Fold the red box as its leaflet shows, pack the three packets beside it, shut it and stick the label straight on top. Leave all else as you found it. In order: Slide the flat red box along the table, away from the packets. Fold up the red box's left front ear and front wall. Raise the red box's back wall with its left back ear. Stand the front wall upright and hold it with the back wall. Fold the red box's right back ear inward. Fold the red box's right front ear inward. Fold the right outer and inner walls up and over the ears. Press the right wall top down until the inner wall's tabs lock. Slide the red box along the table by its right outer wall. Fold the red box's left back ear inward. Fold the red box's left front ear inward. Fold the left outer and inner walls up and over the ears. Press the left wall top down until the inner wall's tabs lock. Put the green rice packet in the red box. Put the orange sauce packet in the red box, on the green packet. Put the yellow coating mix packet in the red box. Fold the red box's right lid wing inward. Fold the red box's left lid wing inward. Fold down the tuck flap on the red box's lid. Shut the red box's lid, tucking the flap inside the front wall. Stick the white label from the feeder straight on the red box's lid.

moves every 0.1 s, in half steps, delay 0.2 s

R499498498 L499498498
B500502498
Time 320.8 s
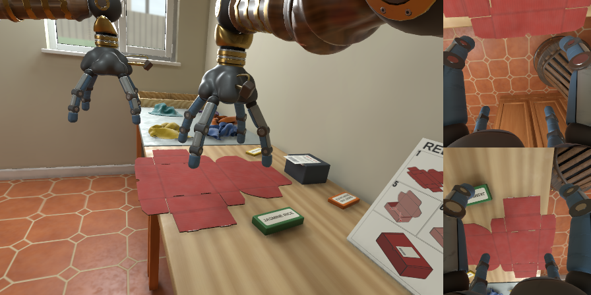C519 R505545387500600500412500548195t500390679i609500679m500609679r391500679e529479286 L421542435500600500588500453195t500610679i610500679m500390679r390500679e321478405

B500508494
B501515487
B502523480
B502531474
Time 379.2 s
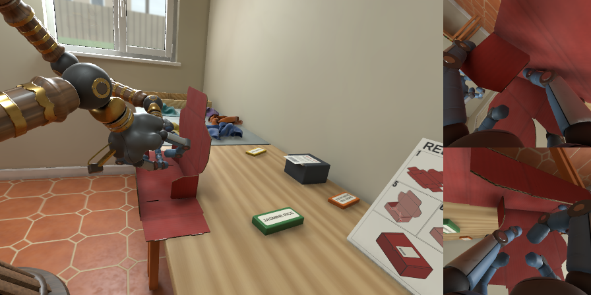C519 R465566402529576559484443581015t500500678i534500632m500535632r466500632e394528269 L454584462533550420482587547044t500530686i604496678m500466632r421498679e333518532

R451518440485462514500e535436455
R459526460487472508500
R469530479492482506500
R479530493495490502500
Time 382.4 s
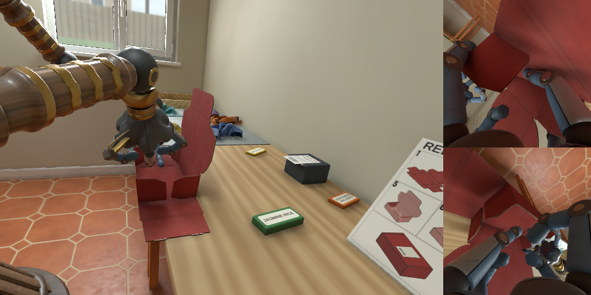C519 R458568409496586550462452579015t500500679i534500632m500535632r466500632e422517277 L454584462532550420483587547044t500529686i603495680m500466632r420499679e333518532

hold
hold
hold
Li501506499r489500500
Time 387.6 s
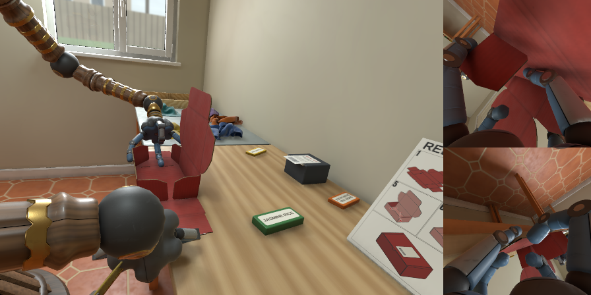C519 R472595364491572569475432569015t500500679i534500632m500535632r466500632e392521261 L454584462533550420483587547045t500530686i605502678m500466632r420502678e333518532

R497432516496528530500
R499428521491538543500
R498434529493544550500
R498442535496546554500
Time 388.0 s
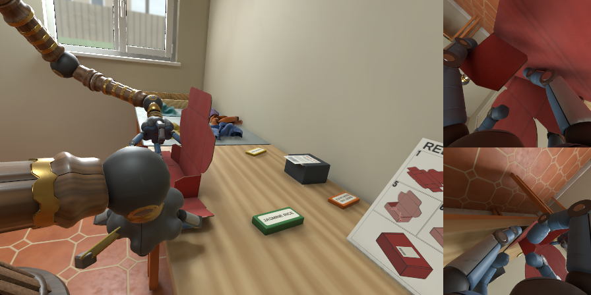C519 R472582366489573567504433574016t500499679i534500632m500535632r466500632e396517258 L455583462533550420483587547045t500530686i605501678m500466632r420503678e332518532

R497448539498548554500t500502499e528496510
R496454541500548555500e523498512
R496460541502546556500e519506517
R497468544503544556500t500502499e518512521
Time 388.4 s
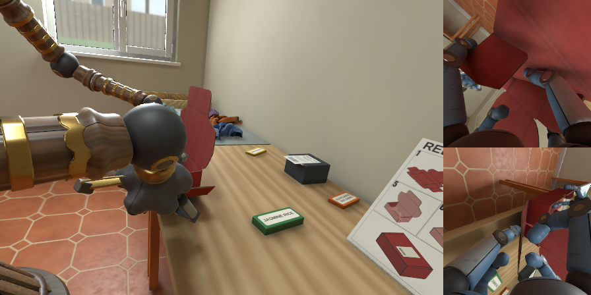C519 R471571375484569570556448564016t500499679i534500632m500535632r466500632e402515260 L455583462533550420483587547045t500530686i605501678m500466632r421503678e332518532

R499478544505542559500t500502499e519516526
R499486546506540561500e517518529
R499492546506538561500
R499494546506536561500
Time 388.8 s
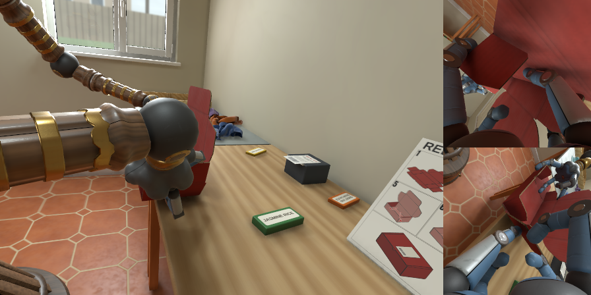C519 R471565385479559578590481539014t500501678i534500632m500535632r466500632e405518264 L455583462533550420483587547045t500530686i605501678m500466632r421503678e332518532

R499498546504534561500
R500504547503530563500
R504514548502524566500t500499501e529518544
R505524551501516568500e543514553
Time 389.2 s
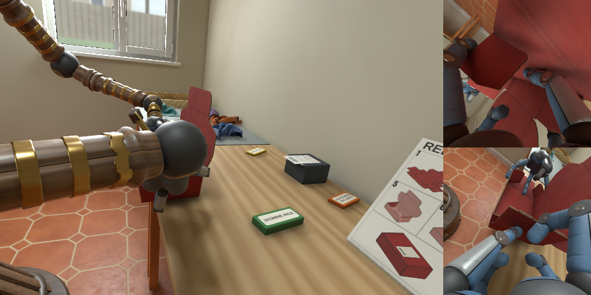C519 R472565397473543586593533513013t500501678i534500632m500535632r466500632e407523272 L455584462533550420483586547045t500530686i605501678m500466632r421503678e332518532

R502524549502512556500e535514551
R492520546499510538500
R485520543486506514500
R484522539472504496500
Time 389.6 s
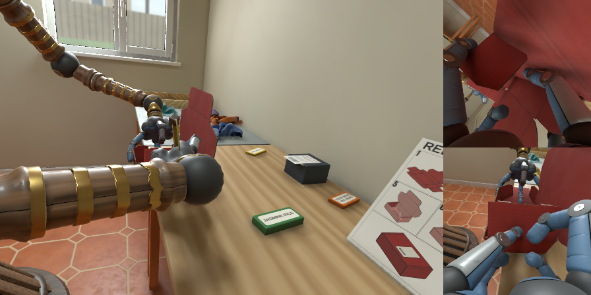C519 R472570407466533588575566504013t500502678i534500632m500535632r466500632e414526281 L455584462533550420483586548045t500530686i605501678m500466632r421503678e332517533

R487528530457502483500t500498501
R491534518449500478500t500498501
R493540508448500479500t500498501e584420498
R494550504452500481500e580428513
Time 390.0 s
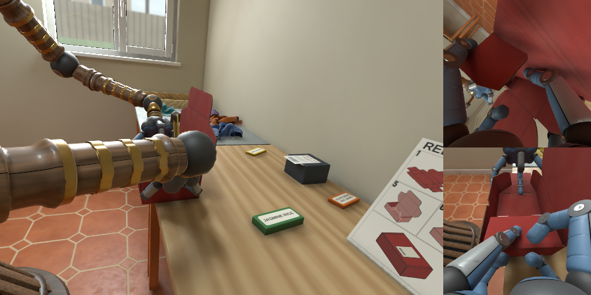C519 R470575411471559576581558487016t500499680i534500632m500535632r466500632e425516279 L454583462533550420483586547045t500530686i604501678m500466632r421504678e332518532

R500542500458500481500
R501538498462500482500
R498526495455500482500
R498510493444500478500t500502499
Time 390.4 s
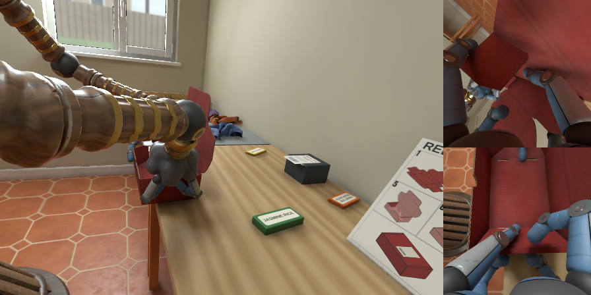C519 R470586411480583552587539470018t500496681i534500632m500535632r466500631e440502283 L455584462533550420483587547045t500530686i604501678m500466632r421503678e332518532

R501496492437500475500e594416599
R502494488435500475500t500505497r501498500e588420622
R501492492t500509495m502498499r503497498e549456579
R499490497504500501500t500512494m503497498e496502492
